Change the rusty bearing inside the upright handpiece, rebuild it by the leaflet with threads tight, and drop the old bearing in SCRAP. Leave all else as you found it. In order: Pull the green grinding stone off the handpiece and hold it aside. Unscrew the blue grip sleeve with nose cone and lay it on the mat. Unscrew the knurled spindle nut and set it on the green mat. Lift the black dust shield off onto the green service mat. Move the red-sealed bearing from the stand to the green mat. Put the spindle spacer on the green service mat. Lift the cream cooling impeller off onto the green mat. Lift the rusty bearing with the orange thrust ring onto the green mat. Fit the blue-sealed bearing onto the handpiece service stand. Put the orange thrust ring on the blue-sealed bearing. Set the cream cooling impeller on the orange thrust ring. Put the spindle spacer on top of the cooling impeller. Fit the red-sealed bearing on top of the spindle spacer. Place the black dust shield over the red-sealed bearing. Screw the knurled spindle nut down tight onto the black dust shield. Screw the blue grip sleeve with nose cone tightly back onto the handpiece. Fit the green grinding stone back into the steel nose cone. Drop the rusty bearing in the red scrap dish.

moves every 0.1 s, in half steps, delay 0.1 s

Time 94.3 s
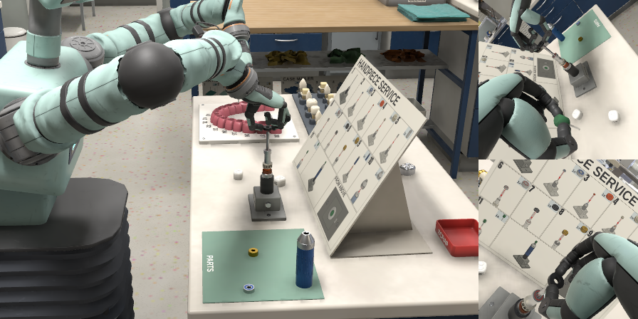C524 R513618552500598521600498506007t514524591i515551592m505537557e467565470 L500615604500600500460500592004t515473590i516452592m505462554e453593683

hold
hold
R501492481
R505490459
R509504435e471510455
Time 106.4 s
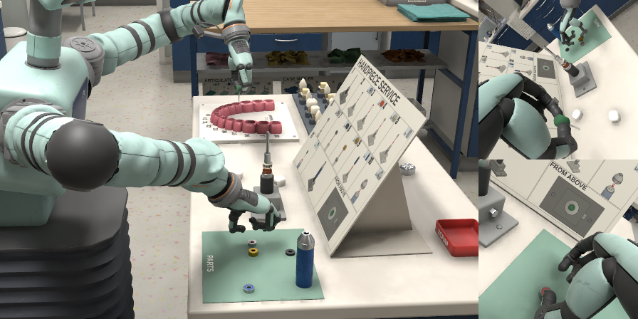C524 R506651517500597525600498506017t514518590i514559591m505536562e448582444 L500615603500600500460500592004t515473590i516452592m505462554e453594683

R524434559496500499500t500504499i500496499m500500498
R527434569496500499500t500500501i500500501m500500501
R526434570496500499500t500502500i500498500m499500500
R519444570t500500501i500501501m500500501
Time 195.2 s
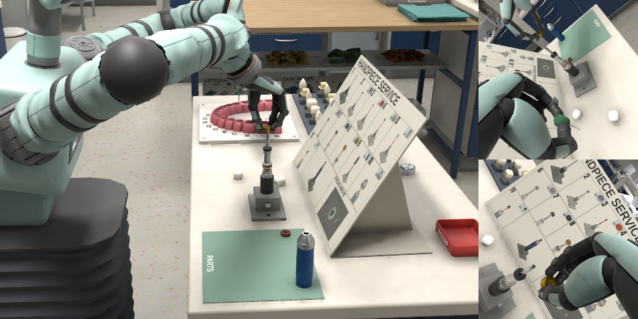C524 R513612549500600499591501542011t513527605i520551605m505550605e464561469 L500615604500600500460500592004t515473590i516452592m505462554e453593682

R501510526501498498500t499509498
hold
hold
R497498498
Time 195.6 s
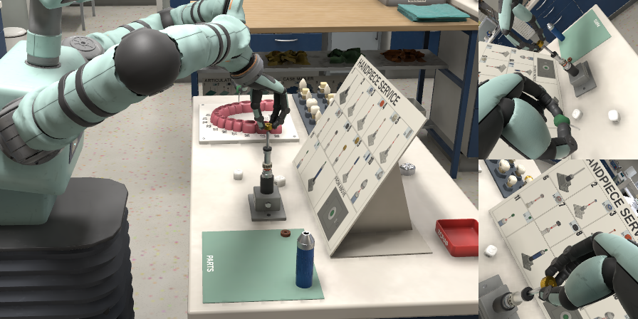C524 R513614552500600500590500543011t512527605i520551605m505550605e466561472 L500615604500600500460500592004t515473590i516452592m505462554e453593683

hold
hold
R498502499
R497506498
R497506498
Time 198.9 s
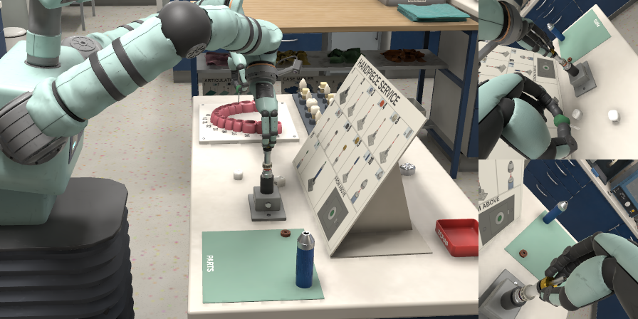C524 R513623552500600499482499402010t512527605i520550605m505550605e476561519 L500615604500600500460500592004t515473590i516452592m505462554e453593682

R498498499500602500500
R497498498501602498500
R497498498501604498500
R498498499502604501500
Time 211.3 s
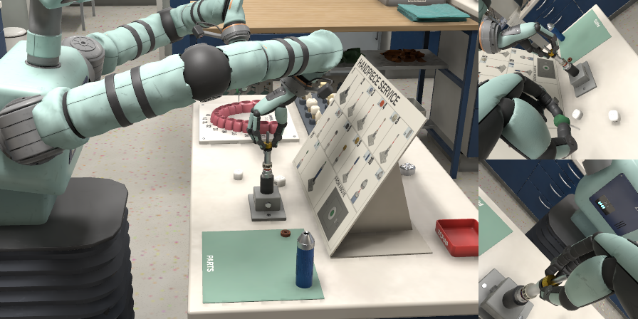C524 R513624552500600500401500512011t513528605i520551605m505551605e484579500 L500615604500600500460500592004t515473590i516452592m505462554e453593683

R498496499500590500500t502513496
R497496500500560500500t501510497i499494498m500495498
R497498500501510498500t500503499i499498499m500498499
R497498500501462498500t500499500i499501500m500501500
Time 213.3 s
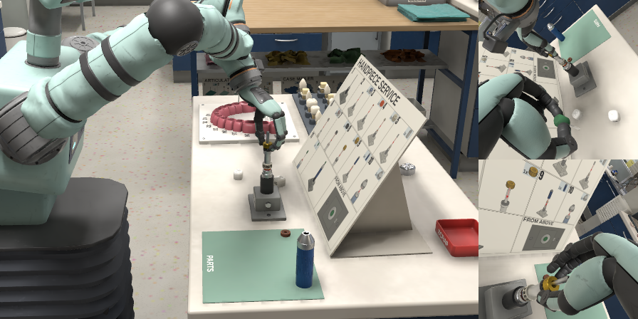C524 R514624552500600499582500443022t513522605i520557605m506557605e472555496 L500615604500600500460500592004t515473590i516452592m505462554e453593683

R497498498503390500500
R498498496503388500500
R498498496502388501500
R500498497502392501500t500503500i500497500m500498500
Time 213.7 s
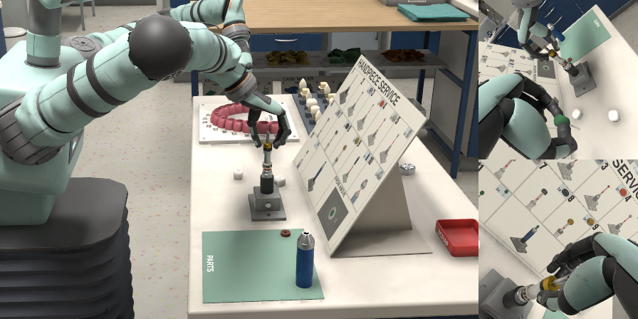C524 R513624552500600499597500525022t513522605i520557605m506557605e468562475 L500615604500600500460500592004t515473590i516452592m505462554e453593683

R502498497502414501500t500505500i500495500m500496500
R501496498502438501500
R500496500502468501500t500505500i500495500m500496500
R500498500502490501500t499500500i500495500m500496500
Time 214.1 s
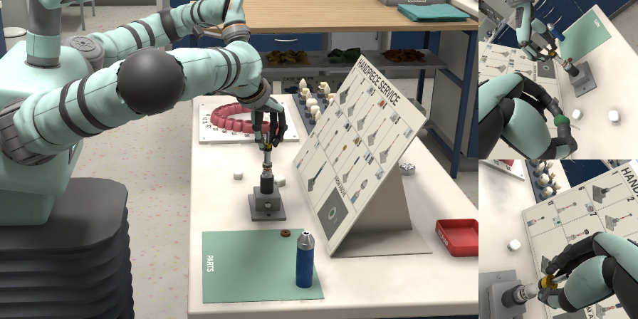C524 R513624552500600499566500575015t513526605i520553605m506553605e467568468 L500615603500600500460500592004t515473590i516452592m505462554e453593683

Ri500495500m500496500
Ri499500499m500498500
R498498499500504500500t500508498i499498499
R497498498500524500500t501514496i499496498m499497498
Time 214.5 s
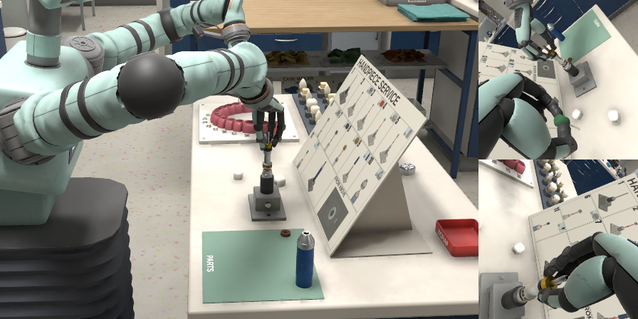C524 R513624552500600500565500576014t513524605i520550605m506551605e467568468 L500615604500600500460500592004t515473590i516452592m505462554e453593683

R497498498500550500500t502517495i499493498m499495498
R497498500500580500500m499495497
R499498502500602500500
R499498502498612499500t501513496
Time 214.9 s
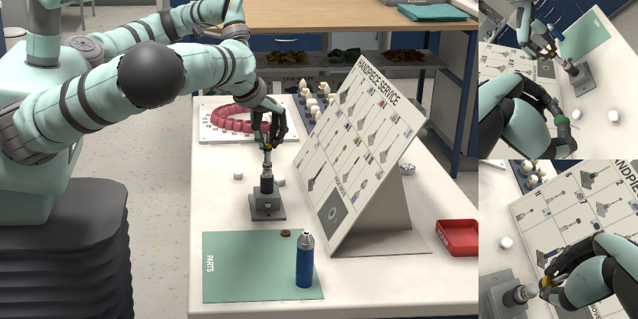C524 R513624552499600500592501539010t513528604i521550605m505551605e468561476 L500615603500600500460500592004t515473590i516452592m505462554e453593682

R500498500498614499500
R500498500498614499500
R500498500498614499500
R498498499498614499500
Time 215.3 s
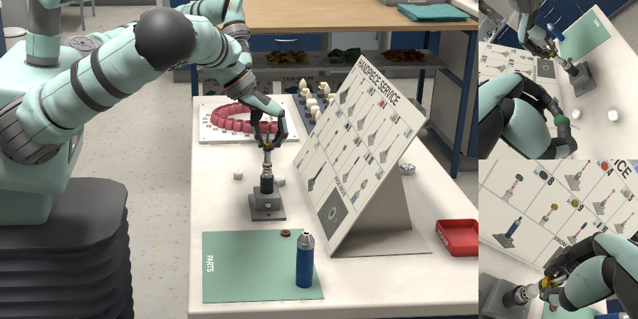C524 R513624552500600500590501455010t512527605i520549605m505550604e472555497 L500615604500600500460500592004t515473590i516452592m505462554e453593682

R498496499497614500500t503515495
R498498499499614502500
R498498499500614500500
R498498496500612500500
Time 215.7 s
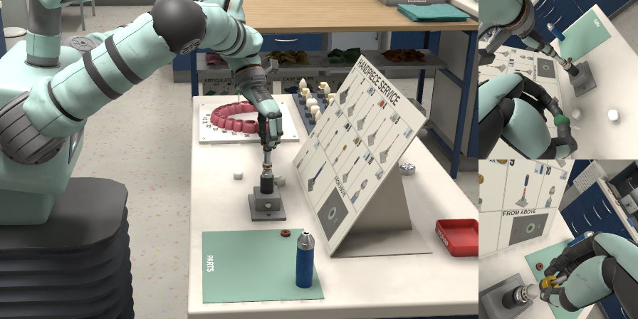C524 R513624552500600500524500403010t511527604i520549605m505551604e474557514 L500615604500600500460500592004t515473590i516452592m505462554e453593682

R497498498500612500500
R497498498500614500500
R497498498502614501500
R497498498502612501500t504513496i498493498m500494498
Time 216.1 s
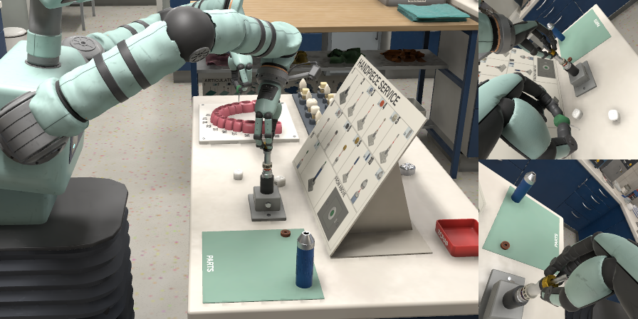C524 R513624552500600499442500419010t511528604i521550605m505551604e478565520 L500615604500600500460500592004t515473590i516452592m505462554e453593682

R497498498500612500500e527554458
R497498498500614500500
R497498498502614501500i498491497
R495498497501612498500
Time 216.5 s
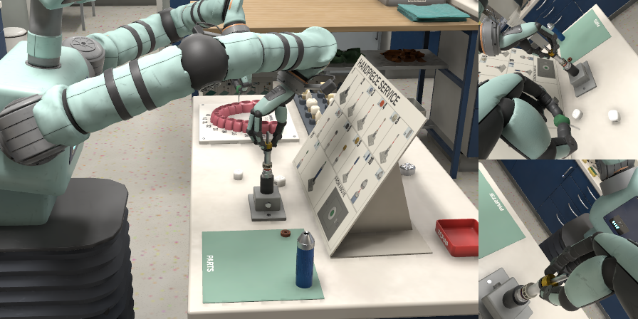C524 R514624552500600499400500491010t513528604i520551606m505551605e484577506 L500615604500600500460500592004t515473590i516452592m505462554e453593683

R495498497501610498500
R496496499502590501500
R496496499503562502500t502510497i499494498m500496499
R497496500503512500500t501504499i500498499m500499499
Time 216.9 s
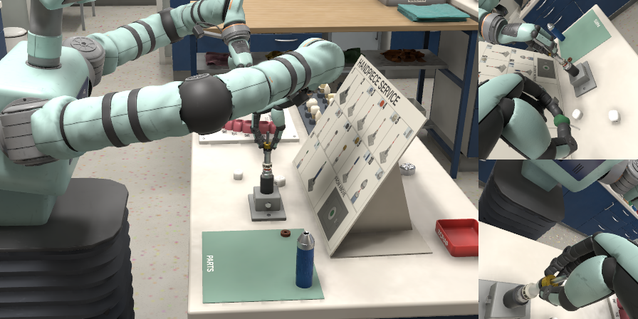C524 R513624552500600499420500560010t513527605i520550606m505550605e483585488 L500615604500600500460500592004t515473590i516452592m505462554e453593683

R497496500501462498500t500499500i500501500m500501500
R497498500500422500500i500501500
R497498500500396500500t500498500i500502500m500502500
R497498500500388500500t500498500i500502500m500502500
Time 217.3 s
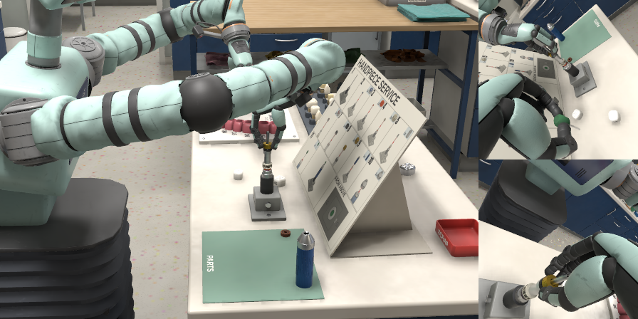C524 R513624552500600500404500527013t513526605i521552606m504552605e484579502 L500615604500600500460500592004t515473590i516452592m505462554e453593683

R496496499500388500500t500495500i499504500m500505500
R496496499501386498500t500496500
R495496497501386498500t500498500i500503500m500502500
R495496497498386499500
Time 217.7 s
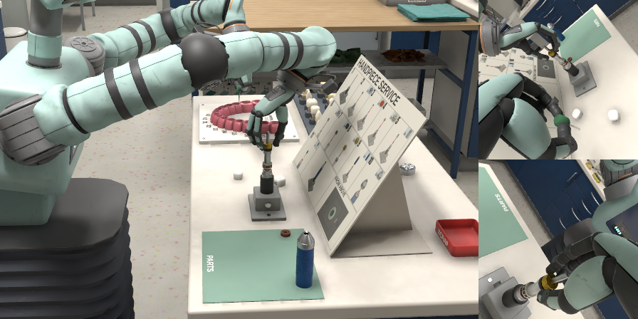C524 R514624552500600501416500445022t513522605i520556606m504556605e480568518 L500615604500600500460500592004t515473590i516452592m505462554e453593683

R498498496498386499500m501500500
R498498496500386500500
R497498498500386500500
R497496498500388500500
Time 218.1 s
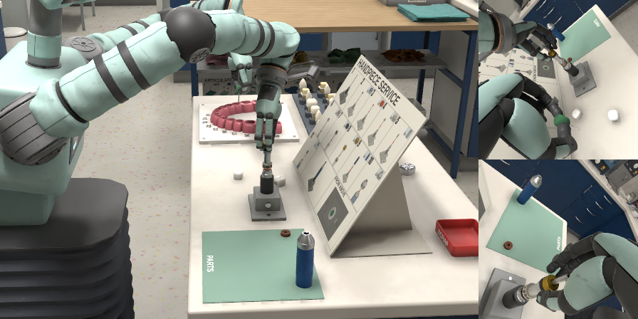C524 R513624552499600500488500401022t513522605i520557606m505556605e475559516 L500615604500600500460500592004t515473590i516452592m505462554e453593682

R497496498501388498500
R497496498503388500500i500499500e494488427
R497498498502388501500
R500498497500390500500
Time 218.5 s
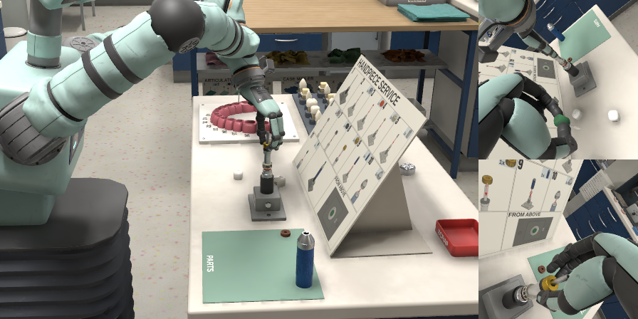C524 R513624552500600500568500427022t513522605i520557606m505556605e472554501 L500615604500600500460501592004t515473590i516452592m505462554e453593683

R498498499500390500500
R497498498502388501500
R498498496503388502500
R498498496503390502500
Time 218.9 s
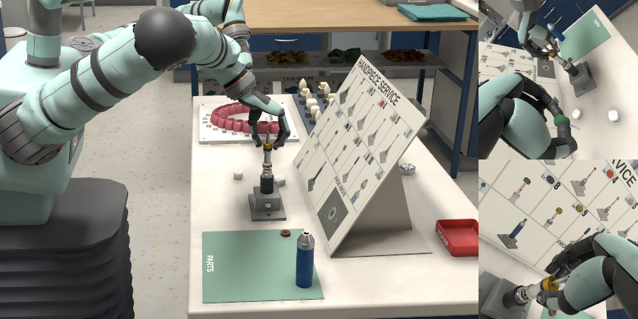C524 R513624552500600499600500504022t513522605i520556606m505556605e469559480 L500615604500600500460500592004t515473590i516452592m505462554e453593683

R500496497502394501500t500503500i500495500m500498501
R501496498503412500500t500505500i500493500m500496501
R501498498503438500500t500505500i500493500m500495500
R501498498502468501500t500505500i499493500m500494500
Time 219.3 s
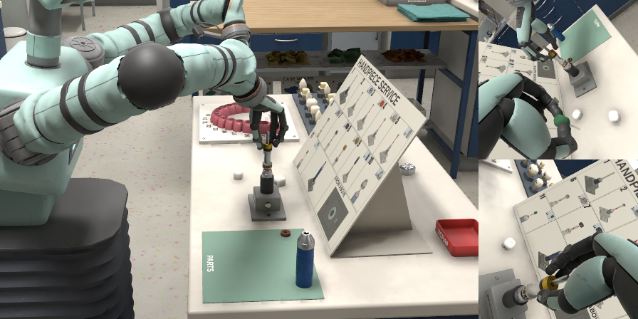C524 R513624552501600499572500570015t513525605i521552606m505554606e467567468 L500615603500600500460500592004t515473590i516452592m505462554e453593683

Rt500500499i499498499m500494499
Rm500494500
Rt500507498i499494498m500498498
R497498498500502500500t500512497i499492498m500497498
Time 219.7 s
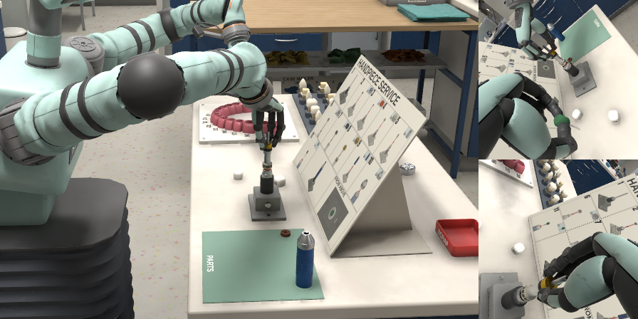C524 R513624552500600500565500576013t513524604i520550606m506550606e467568468 L500615604500600500460500592004t515473590i516452592m505462554e453593683

R497498498500518500500t500513497
R497498498500538500500m499496498
R498498499500560500500
R498498499500576500500
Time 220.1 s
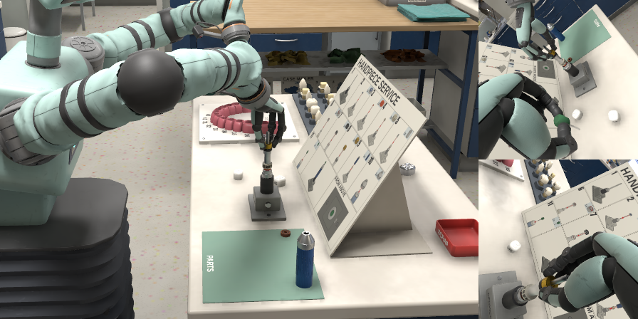C524 R513624552500600500579500561011t513527604i521549606m505551606e468565471 L500615604500600500460500592004t515473590i516452592m505462554e453593683

R498498499500584500500m500495498
R498498499500586500500
R498496499500586500500
R498498499498586499500i498492498
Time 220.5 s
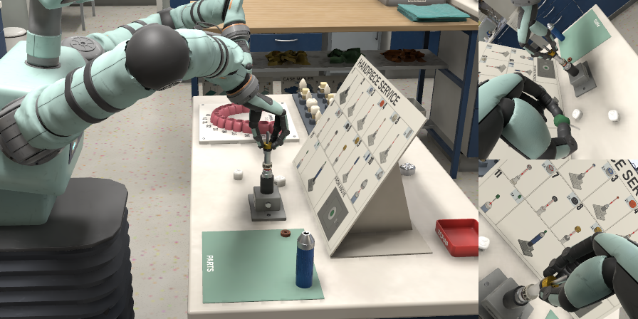C524 R513624552500600500600500502010t513527604i521549606m505551605e470558484 L500615604500600500460500592004t515473590i516452592m505462554e453593682

R498498499498584499500i498493498
R497496498500584500500
R497496498500586500500t502512496i498493497m500494497
R497498498498586499500t503513496i498492497
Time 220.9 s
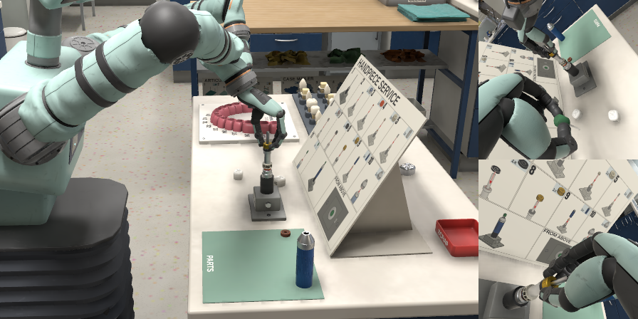C524 R513624552500600500581500441010t512527604i521548606m505551605e472555500 L500615604500600500460500592004t515473590i516452592m505462554e453593682

R497498498500584500500t503515496m500493497
R497496498500584500500t504513496m499494497
R497496498500584500500t505511497i499493498m499494498
R497498498500584500500i499494498
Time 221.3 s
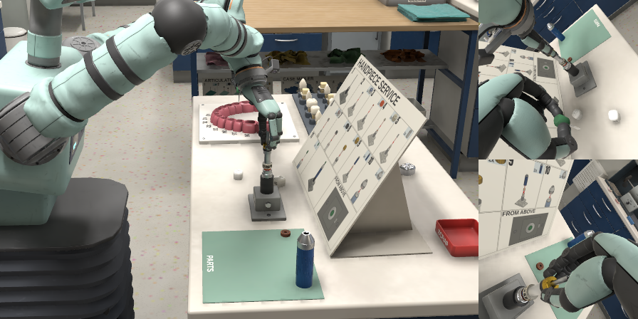C524 R514624552500600500528500404010t510527604i520548606m505552605e474557513 L500615604500600500460500592004t515473590i516452592m505462554e453593683

R495498497500584500500t506512497i498494498m500492497
R495498497500584500500t505512496i498494497m500491496
R494498498500584500500t505514496m500490496
R491498499500582500500
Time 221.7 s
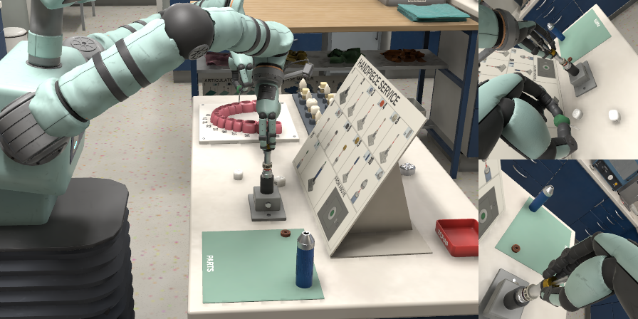C524 R514624552500600500464500407008t514529604i521545605m506553606e477562520 L500615604500600500460500592004t515473590i516452592m505462554e453593683

R491496499502566501500t502512496i498496499m499489495
R489496502502548501500t500508497i499498499m499491496
R490496503500526500500t499502499i500499500m499497499
Rt499499500i501501500m500501500
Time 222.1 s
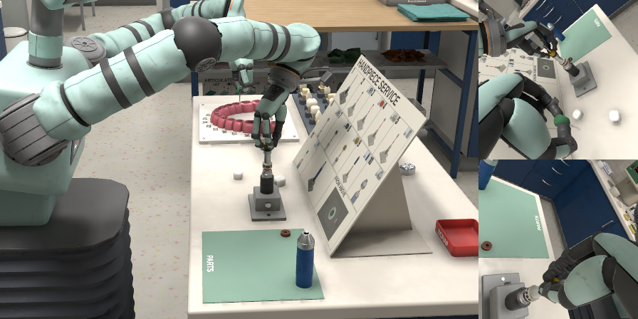C524 R514624551500600500427500432006t516529604i520544604m506553606e479566520 L500615603500600500460500592004t515473590i516452592m505462554e452593683

Rt499499500i500502500m500502500
Rt499498500i500503500m500502500
Rt500498500i500502500m500502500
Rt499494500i500507500m500505500
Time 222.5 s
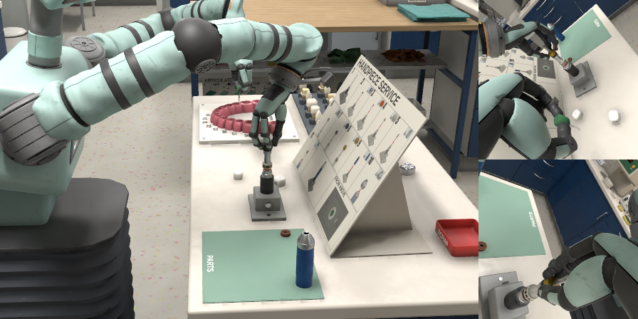C524 R514624552500600499426500433012t515527604i521547605m506556606e479566520 L500615604500600500460500592004t515473590i516452592m505462554e452593683

Rt499494500i500512500m500504499
Rt498495500i500513499m499502499
Ri498509500
R498500496502496501500i499502500
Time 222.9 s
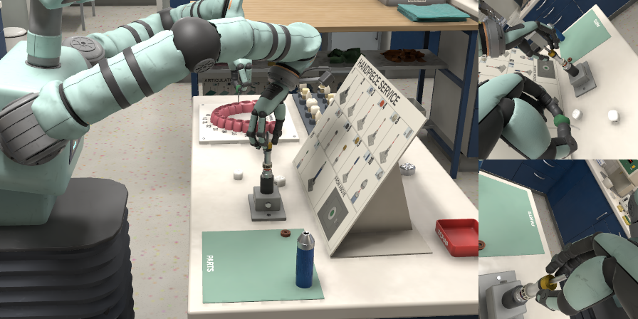C524 R513624552500600499426500433025t514521604i521559604m506559605e479566520 L500615604500600500460500592004t515473590i516452592m505462554e453593683

R499500494505480503500i499498501
R499498494507460507500
R500496497507436510500
R498496499508416516500
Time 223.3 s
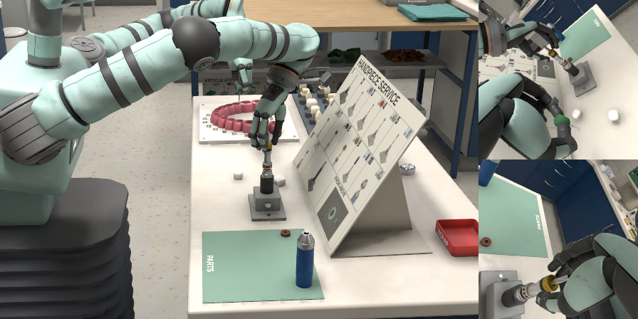C524 R514624552495600503443500418026t513521604i520559605m505559605e477564521 L500615604500600500460500592004t515473590i516452592m505462554e453593683

R498498499506408519500
R501498498503408520500
R501498498500410520500
R500498500498412520500e493488495
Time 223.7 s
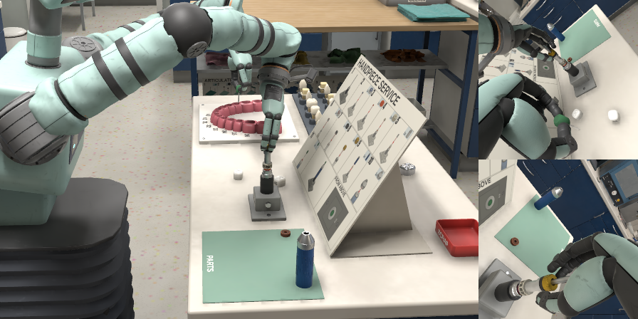C524 R514624552480598498508499400025t513521604i520558605m505559605e474559522 L500615604500600500460500592004t515473590i516452592m505462554e453593683

R499496502496428517500
R497496500496450509500
R497498500498472503500
hold
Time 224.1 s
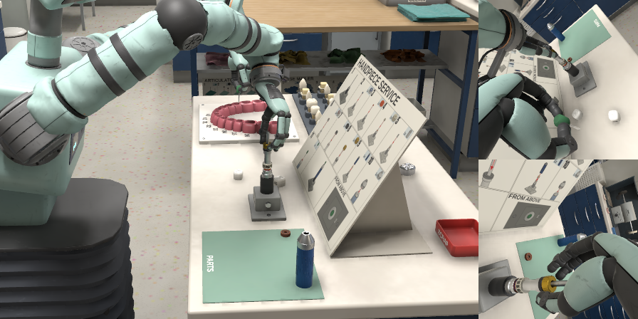C524 R514624552474595483554500416025t513521604i520558605m505559605e473557520 L500615604500600500460500592004t515473590i516452592m505462554e453593683

hold
hold
R498496496502502501500
Rt500502500i500497500m500497500
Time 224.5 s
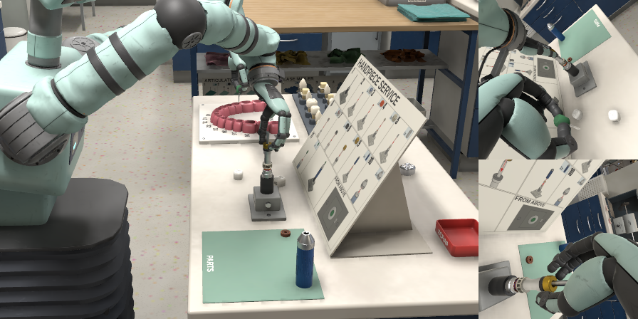C524 R514624552474595483555500417025t513521604i520558605m505559605e473557520 L500615604500600500460500592004t515473590i516452592m505462554e453593683

Rt500504500i500495500m500495500
R498498496i500495500m500495500
Rt500504500i500494500m500495500
Rt500504500i500494500m500495500
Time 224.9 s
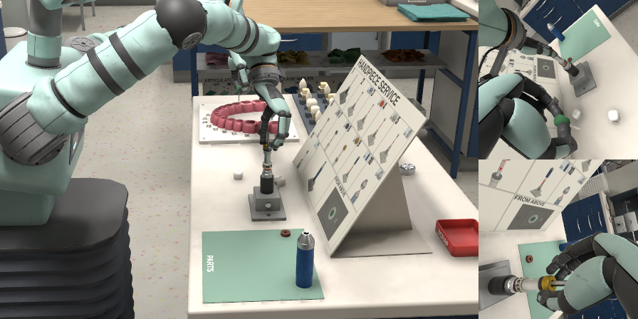C524 R514624552474595483555500416018t513524604i520554605m505554605e473557520 L500615604500600500460500592004t515473590i516452592m505462554e453593683

Ri500494500m500495500
Rt499499500i500499500m500495500
Rt500504499i499496499m500498499
Rt501514496i498492497m500495497
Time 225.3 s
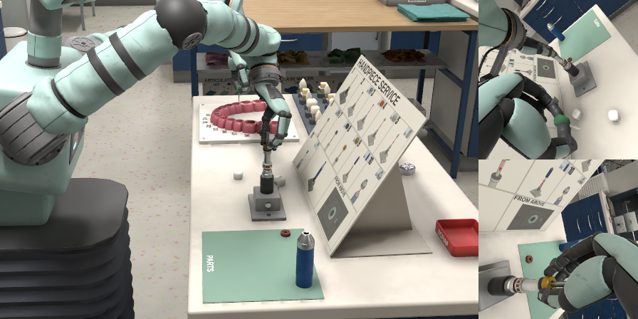C524 R514624552474595483555500416014t513524605i521550606m505550606e473557520 L500615604500600500460500592004t515473590i516452592m505462554e453593683

Rt502522492i498489496m500492495
R497498498500502500500t501517494i498491496m500493496
R497496498500508500500t501517494i498490496m499492496
R498496496500516500500t501517494
